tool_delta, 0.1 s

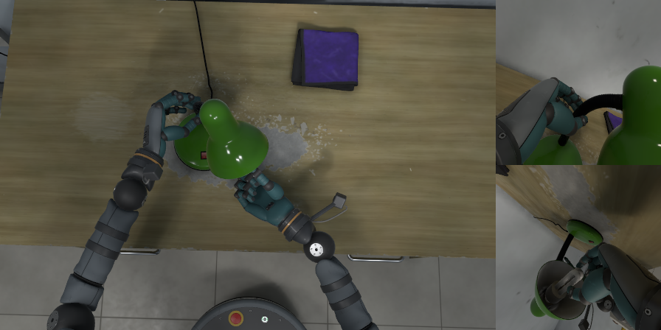R -5 1044 213, -59 -53 62, -43 85 31, 24, tips 15 19 124, 15 74 125, 6 43 73, -10 40 65, -22 39 57. L -102 1026 329, 80 37 47, 42 22 -88, 16, tips 16 -30 124, 20 -61 125, 4 -61 125, -12 -57 122, -28 -56 109. Camera 1177, 0 98 20, 100 0 0

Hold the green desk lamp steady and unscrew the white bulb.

R500500500500499547496t500504500i500497500m500500500r500500500l500500503 L500500500500500500485t504465484i500520491m500511495r501506498l500499500
